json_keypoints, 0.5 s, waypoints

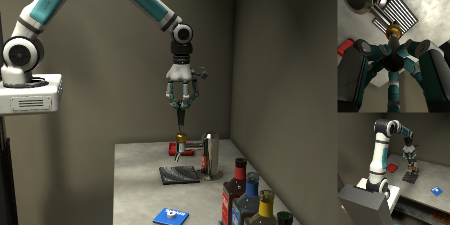R 589 -33 278, 0 0 -100, -97 24 0, 25, tips 0 -20 146, 19 -6 145, 12 17 146, -13 17 146, -20 -7 146. Camera 264 -1392 623, 19 95 -26, 98 -20 0
{"arm": {"points": [589.3, -33.2, 398.1, 611.3, -38.8, 278.2, 567.6, -27.9, 278.1], "thumb": [0.0, -19.9, 146.4], "index": [19.3, -5.8, 145.2], "middle": [12.2, 16.5, 146.4], "ring": [-12.6, 17.0, 145.8], "little": [-19.6, -6.7, 146.0]}}

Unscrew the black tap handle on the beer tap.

{"arm": {"points": [588.7, -32.8, 398.9, 612.2, -40.4, 278.9, 565.9, -24.9, 278.8], "thumb": [0.0, -21.0, 146.4], "index": [20.4, -5.8, 145.3], "middle": [13.5, 18.3, 146.2], "ring": [-12.7, 18.1, 145.9], "little": [-20.7, -6.8, 146.1]}}
